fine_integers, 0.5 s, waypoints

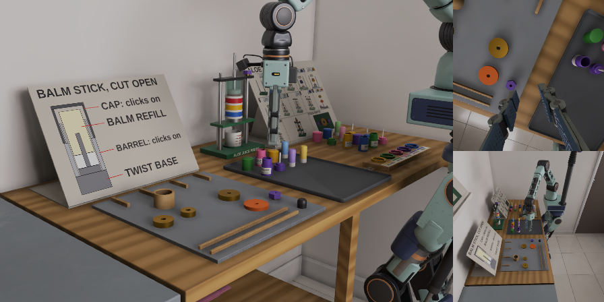R 313 443 156, 0 0 -100, 62 -78 0, 39. Base. Camera -426 1430 441, 65 -72 -26, -74 -67 1
31268,44307,15553,-29670,-10311,-3,3932,0,0,0

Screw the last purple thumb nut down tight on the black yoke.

26894,48300,6351,-27122,-15720,-40,3933,6,6,0
